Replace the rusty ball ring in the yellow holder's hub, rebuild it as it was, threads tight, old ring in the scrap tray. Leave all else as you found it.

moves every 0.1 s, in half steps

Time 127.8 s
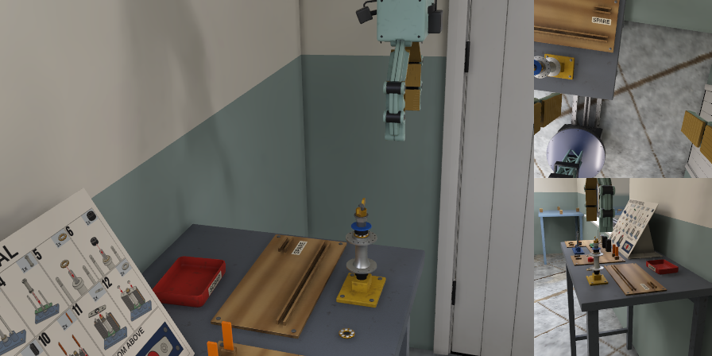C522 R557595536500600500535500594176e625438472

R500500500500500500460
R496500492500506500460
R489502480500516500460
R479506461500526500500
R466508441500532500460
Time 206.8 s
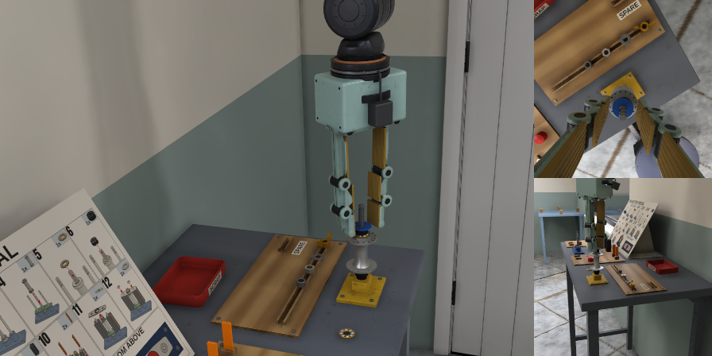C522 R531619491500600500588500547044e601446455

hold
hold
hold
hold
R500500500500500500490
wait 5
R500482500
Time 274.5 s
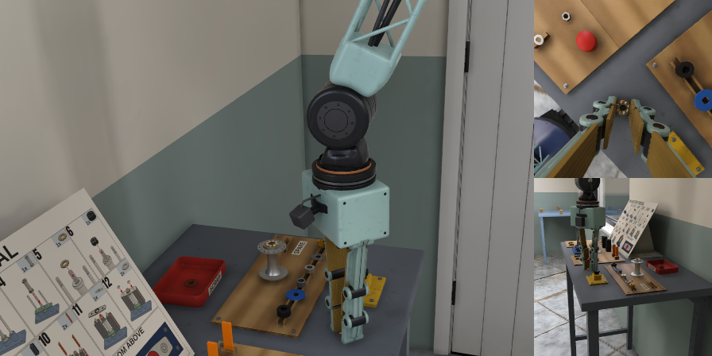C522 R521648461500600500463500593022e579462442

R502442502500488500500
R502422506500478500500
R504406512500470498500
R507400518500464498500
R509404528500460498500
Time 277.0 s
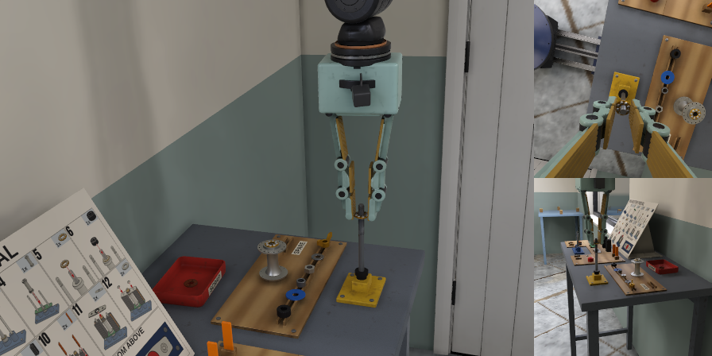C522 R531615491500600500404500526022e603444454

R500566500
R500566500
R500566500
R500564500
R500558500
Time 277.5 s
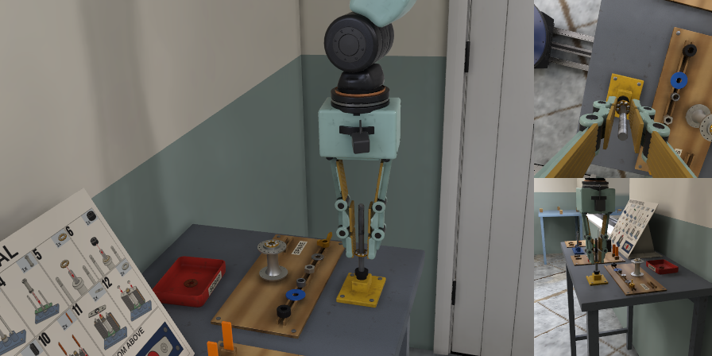C522 R531633491500600500404500526022e594454459

R500542500
R500524500
hold
R500502500
hold
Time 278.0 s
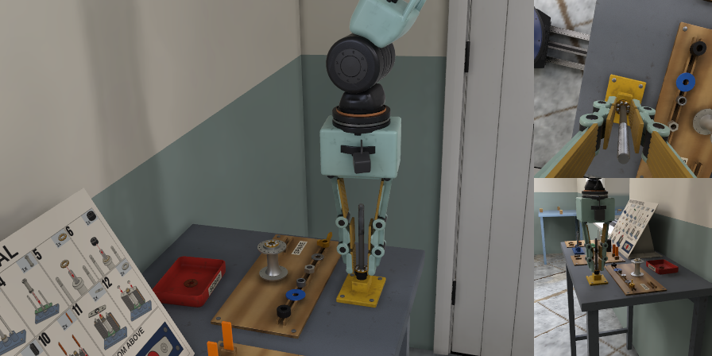C522 R531639491500600500404500526022e591457460

hold
R500500500500500500514
hold
hold
hold
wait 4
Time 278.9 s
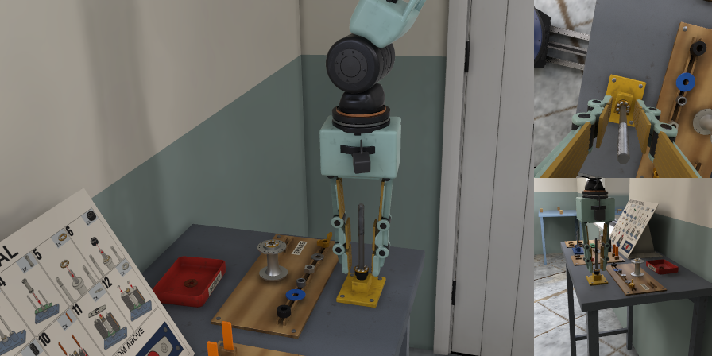C522 R531639491500600500404500526037e591457460

R500486500
R500466500500498500527
R500436500500490500500
R500414500500478500500
R500400498500470498500
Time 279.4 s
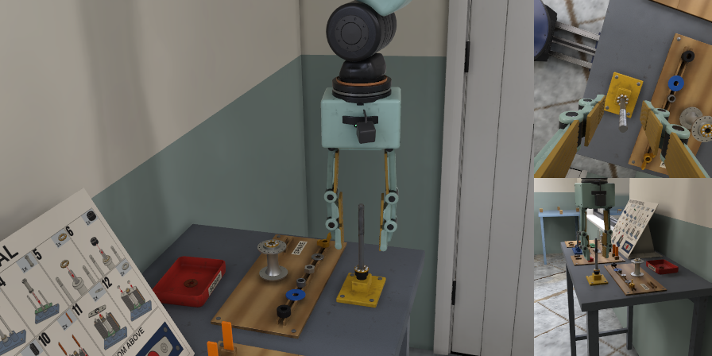C522 R531624491499600500401499516064e597450457

R500396500500464498500
R498404500500462498500
R492420504498462498500
R463446515498462498500
R431470529500462498500
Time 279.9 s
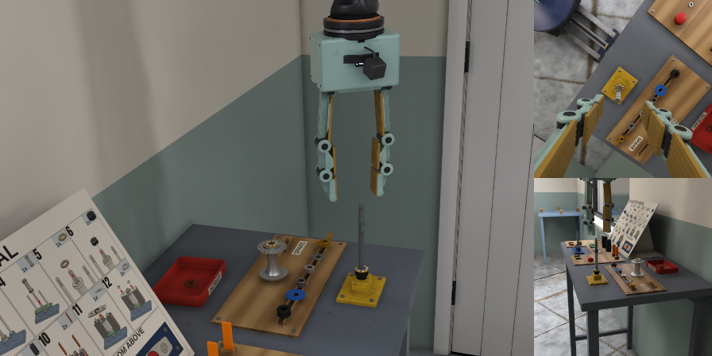C522 R527603493500600500402500482064e607441452

R409498535500462498500
R401516538500462500500
R403536540500462502500
R407550535500462502500
R419570531500462504500
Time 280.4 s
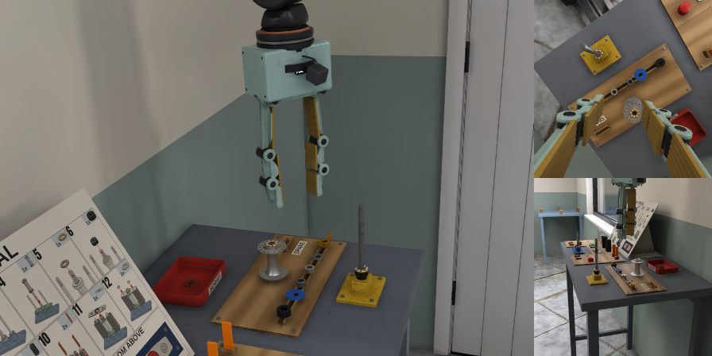C522 R502610502502600499414501449064e590457458

R431582527502462504500
R453586520502462504500
R470578511502462506500
R486560507502466506500
R494538502502472504500
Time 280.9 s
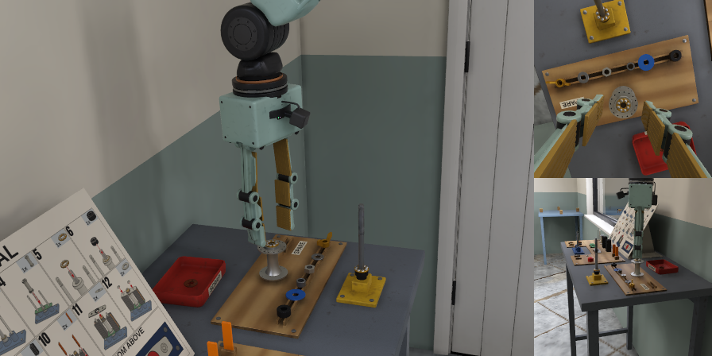C522 R493628506501600500435501424064e578473464

R498520500502484504500
hold
R502500500500500502500
hold
R500502500
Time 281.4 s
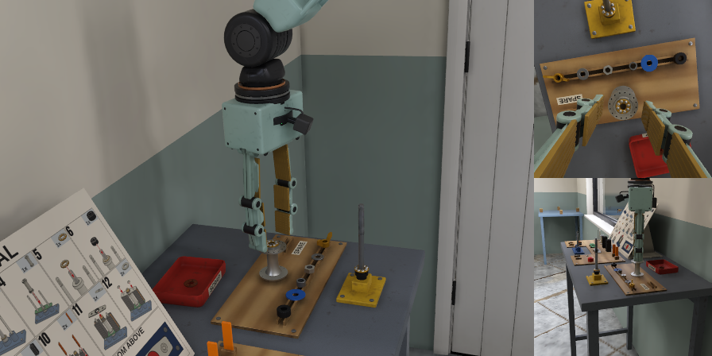C522 R493630506500600500439500421064e577473464

R500502500
R500514500
R500528500
R498530500
R498520500
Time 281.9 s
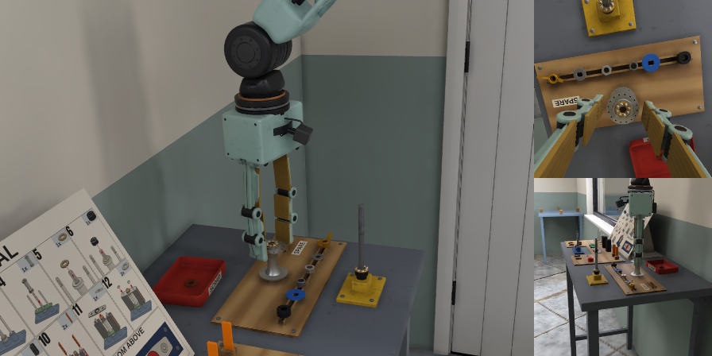C522 R493635506500600500439500421064e576476465

R500508500
hold
hold
R500500500500500500475
hold
hold
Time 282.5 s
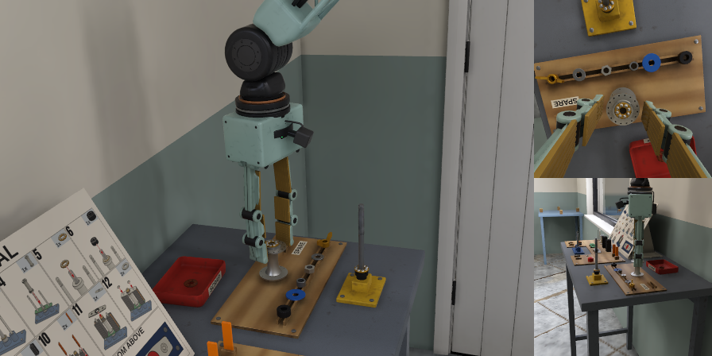C522 R493635506500600500439500421064e575476465

hold
hold
hold
hold
hold
R500484500
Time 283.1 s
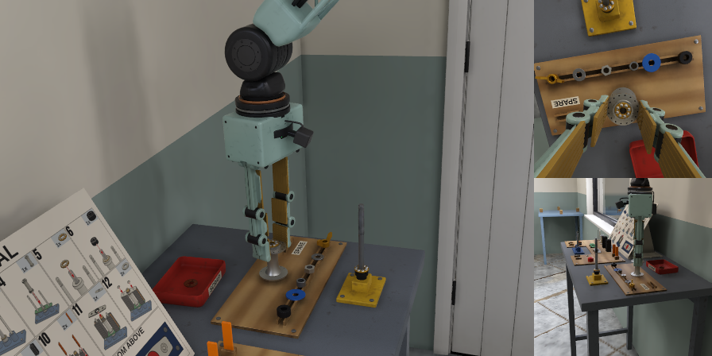C522 R493635506500600500439500421047e575477465

R500466500
R504434498
R508412496
R520396493
R528396489
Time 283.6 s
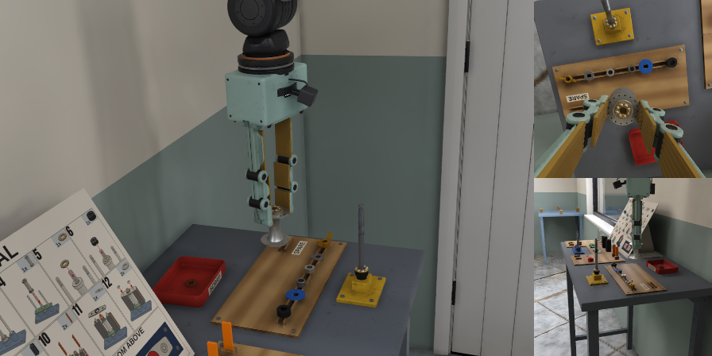C522 R495618505499600500439500421047e583466461

R539400485
R553406480
R567418476
R577430471
R587448467
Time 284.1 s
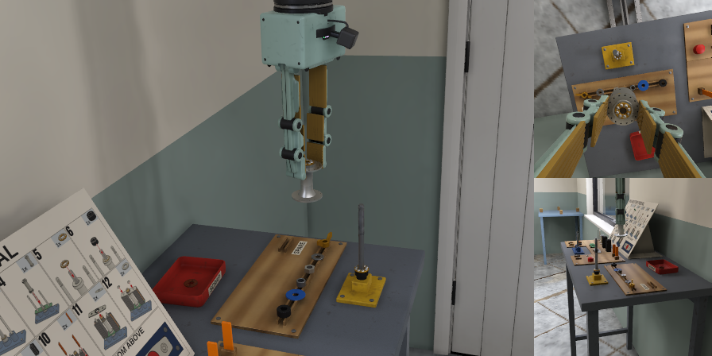C522 R512594498498600501439500421047e600447454

R593464465
R589486467
R575502473
R549514482
R528518489
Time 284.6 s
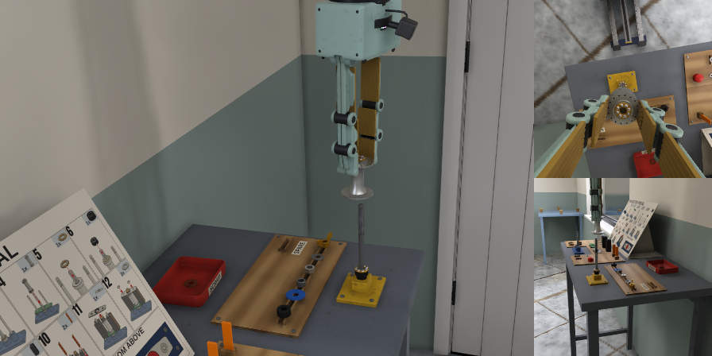C522 R531592491499600500439500421047e614435448

R510514496
hold
hold
hold
R502504500
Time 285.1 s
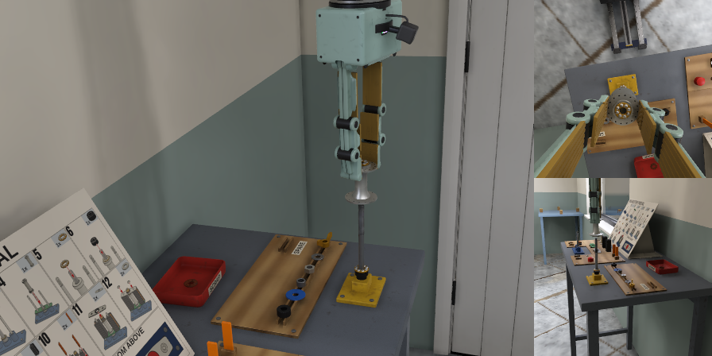C522 R531594491500600500439500421047e613436448

R502510500
R500516500
R500520500
R500532500
R500548500
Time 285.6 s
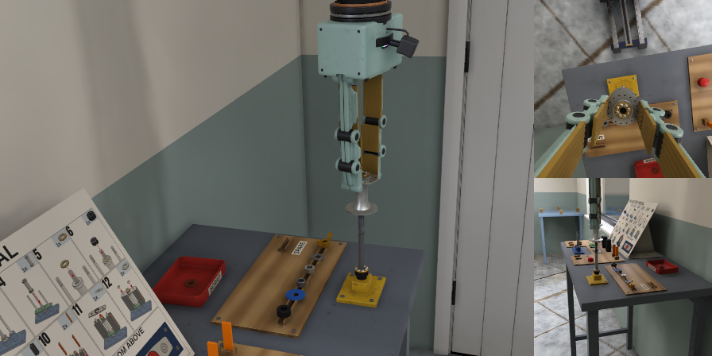C522 R531600491500600500439500421047e611438450

R500558500
R500556500
R500540500
R500528500
R502524500
